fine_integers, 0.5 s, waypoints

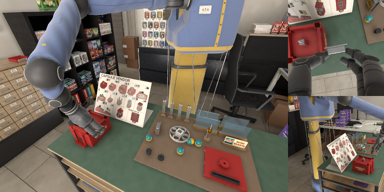R 638 -661 165, -30 16 -94, 61 79 -5, 40, tips 0 -32 176, 15 36 179, -15 24 177. Base. Camera 1083 -394 650, -84 -3 -55, -3 100 -2
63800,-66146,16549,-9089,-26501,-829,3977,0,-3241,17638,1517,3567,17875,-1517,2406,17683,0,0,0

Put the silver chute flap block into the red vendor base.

62362,-78388,15242,-9197,-26387,-757,2477,0,-2307,17441,1517,2086,17557,-1517,2284,17666,-1,-1,-1
